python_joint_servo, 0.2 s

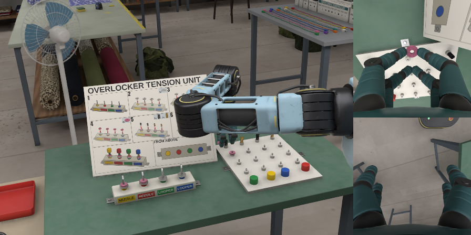R joints -1 119 18 122 -57 87 127, 360 -307 279, 0 0 -100, 0 100 0, 112, tips 19 -66 131, 19 66 131, -19 66 131, -19 -66 131. L joints 61 77 -64 103 -97 89 31, 445 400 99, 1 0 -100, 99 12 1, 15, tips 19 15 131, 19 -16 131, -19 -6 130, -19 6 130. Torso joints 721. Base. Camera -801 492 770, 90 5 -42, 3 -100 -5
right.servo_j([-0.025, 2.077, 0.320, 2.138, -0.993, 1.522, 2.213])
right.gripper.move(0.112)
right.move_thumb(0.019, -0.066, 0.131)
right.move_index(0.019, 0.066, 0.131)
right.move_middle(-0.019, 0.066, 0.131)
right.move_ring(-0.019, -0.066, 0.131)
left.servo_j([1.061, 1.344, -1.113, 1.790, -1.693, 1.545, 0.546])
left.gripper.move(0.015)
left.move_thumb(0.019, 0.015, 0.131)
left.move_index(0.019, -0.016, 0.131)
left.move_middle(-0.019, -0.006, 0.130)
left.move_ring(-0.019, 0.006, 0.130)
torso.move(0.721)
base.move(0.000, 0.000, 0.000)

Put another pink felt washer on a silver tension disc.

right.servo_j([-0.026, 2.078, 0.320, 2.138, -0.994, 1.521, 2.214])
left.servo_j([1.030, 1.530, -1.099, 1.816, -1.610, 1.508, 0.478])
left.gripper.move(0.000)
left.move_thumb(0.019, 0.010, 0.130)
left.move_index(0.019, -0.008, 0.129)
left.move_middle(-0.019, -0.002, 0.128)
left.move_ring(-0.019, 0.002, 0.128)
